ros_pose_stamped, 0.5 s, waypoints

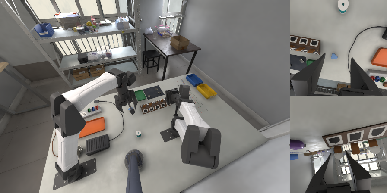R 289 -365 51, 85 0 -53, 1 100 1, 39. L 259 -51 116, 3 -6 -100, 4 100 -6, 75. Camera -88 -28 641, 60 -23 -76, -36 -93 0
right_pose: {position: {x: 0.2894, y: -0.3648, z: 0.0508}, orientation: {x: 0.005, y: 0.875, z: 0.000, w: 0.484}}
right_gripper: {position: 0.0393}
left_pose: {position: {x: 0.2591, y: -0.0506, z: 0.1160}, orientation: {x: 0.018, y: 0.999, z: -0.028, w: 0.015}}
left_gripper: {position: 0.0750}

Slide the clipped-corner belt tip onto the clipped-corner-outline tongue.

right_pose: {position: {x: 0.3094, y: -0.3596, z: 0.0697}, orientation: {x: -0.205, y: 0.906, z: -0.050, w: 0.367}}
left_pose: {position: {x: 0.2606, y: 0.0128, z: 0.1167}, orientation: {x: 0.017, y: 0.999, z: -0.028, w: 0.019}}
